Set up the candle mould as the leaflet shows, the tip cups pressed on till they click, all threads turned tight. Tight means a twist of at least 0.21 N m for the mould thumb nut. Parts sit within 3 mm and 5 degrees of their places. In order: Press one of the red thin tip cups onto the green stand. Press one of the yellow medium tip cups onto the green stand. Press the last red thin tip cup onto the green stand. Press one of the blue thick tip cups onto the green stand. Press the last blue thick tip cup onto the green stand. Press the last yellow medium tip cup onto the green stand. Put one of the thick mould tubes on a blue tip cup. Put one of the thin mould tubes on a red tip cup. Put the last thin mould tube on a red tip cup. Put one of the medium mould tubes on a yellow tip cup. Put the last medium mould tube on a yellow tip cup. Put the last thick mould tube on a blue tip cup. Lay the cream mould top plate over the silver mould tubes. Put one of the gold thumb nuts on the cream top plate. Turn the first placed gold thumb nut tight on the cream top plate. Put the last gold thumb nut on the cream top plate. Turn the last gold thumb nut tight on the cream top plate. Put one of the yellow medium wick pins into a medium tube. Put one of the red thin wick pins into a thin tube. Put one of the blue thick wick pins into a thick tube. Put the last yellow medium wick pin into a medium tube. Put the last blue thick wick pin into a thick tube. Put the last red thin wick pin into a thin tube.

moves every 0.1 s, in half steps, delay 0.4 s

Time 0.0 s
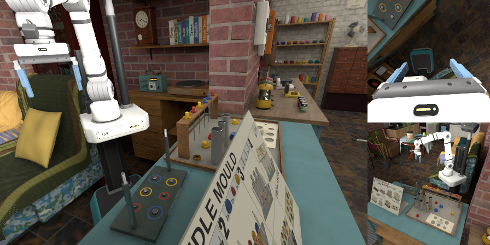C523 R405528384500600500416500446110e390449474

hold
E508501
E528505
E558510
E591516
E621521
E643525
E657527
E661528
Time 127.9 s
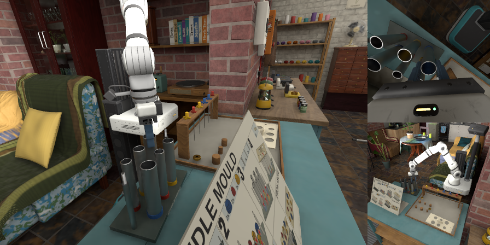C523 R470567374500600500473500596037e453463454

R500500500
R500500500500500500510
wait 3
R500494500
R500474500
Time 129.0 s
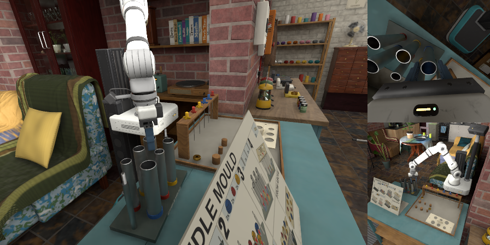C523 R470568374500600500473500596047e453463455

R582492553500484500500
R592514557500482500500
R592518557501482499500
R592518557501482499500
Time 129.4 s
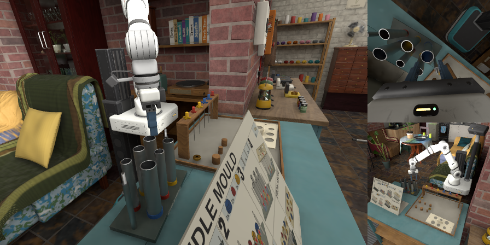C523 R476554378500600499470501595039e455459462

R592520557500482500500
R592520557500482500500
R590520558501484499500
R590520555501484499500
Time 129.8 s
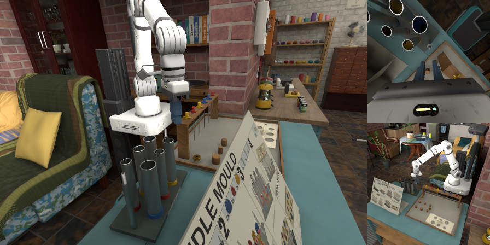C523 R494557389500600500458500591018e461458467

R592520557501482499500
R592518557500482500500
R592518557500482500500
R592520557501482499500
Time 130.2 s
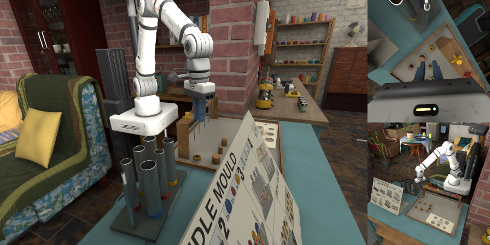C523 R514561401500600500447500585018e469458470

R592520557501482499500
R592520557501482499500
R592518557499482499500
R592520557500482500500
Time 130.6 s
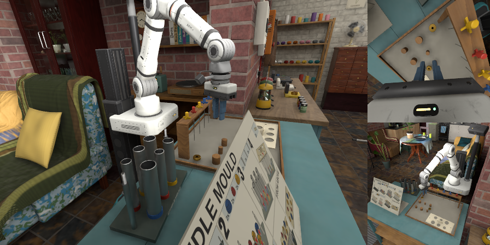C523 R533565413499600500436500577018e478461472

R592518557501484499500
R592518557501484499500
R589518557501482499500
R590520558500482500500
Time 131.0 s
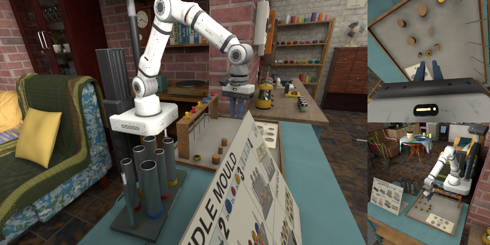C523 R552569425500600499426500568018e489465474

R590522555499482499500
R587532553500484497500
R576542548501486499500
R550552532500490500500
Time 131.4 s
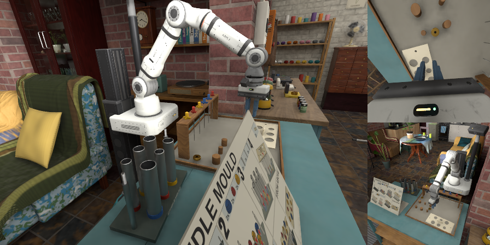C523 R571573437500600500418500558018e501472477

R525552514
R507532504500498497500
hold
hold
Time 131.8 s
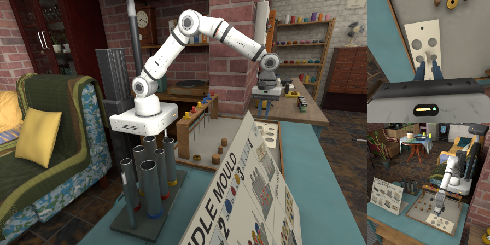C523 R588581448499600500413500549018e512481480

hold
R499518501
R499534501
R499544501501500501500
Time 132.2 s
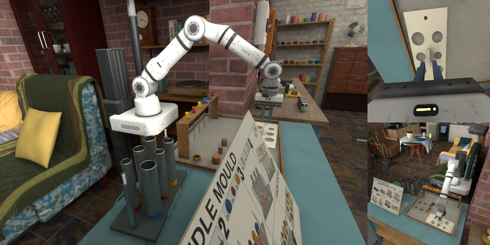C523 R590586449500600500412501547018e514483479

R500540500
R500534500
R500524500
R499512501
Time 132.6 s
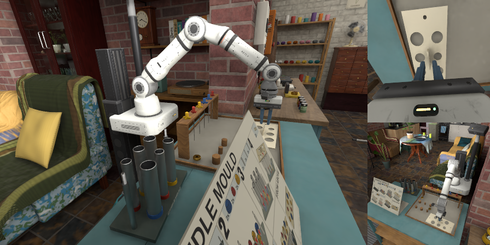C523 R590591449500600500412500547018e515485479

hold
R500500500
R500500500500500500482
hold
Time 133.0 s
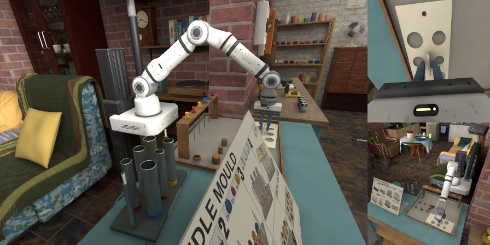C523 R590597449500600500412500547018e517488478

hold
hold
hold
hold
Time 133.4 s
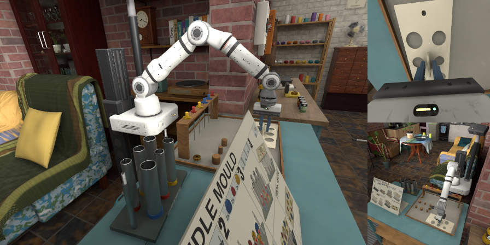C523 R590598449500600500412500547012e517488478

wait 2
R499478499
R499454499
R497426497499498499500
R493410496499494499500
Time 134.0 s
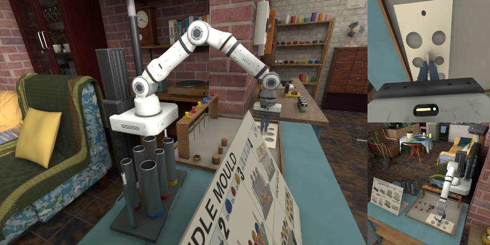C523 R590598449500600500412500547005e517488478

R485404489500488500500
R477408484501482501500
R468420476501476501500
R463434472500472500500
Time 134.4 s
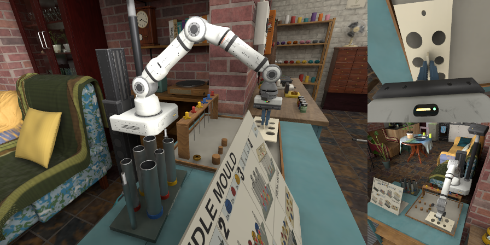C523 R589585449501600500411501546005e512482479

R466452475500474500500
R476470481500480500500
R487486491
hold
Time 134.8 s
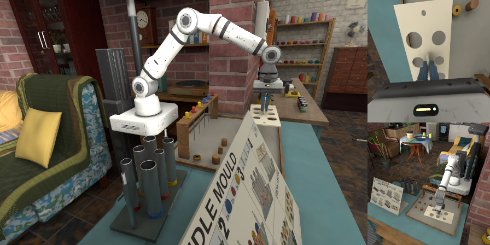C523 R583568444500600500405500530005e504474480

R500498500499500501500
hold
hold
R488492492501490499500
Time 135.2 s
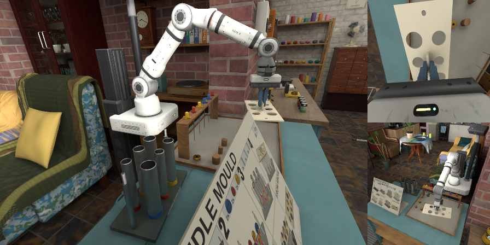C523 R580564442500600500402500522005e501472479

R475486483501480499500
R462480473500472500500
R456478465500466500500
R452480464500462500500
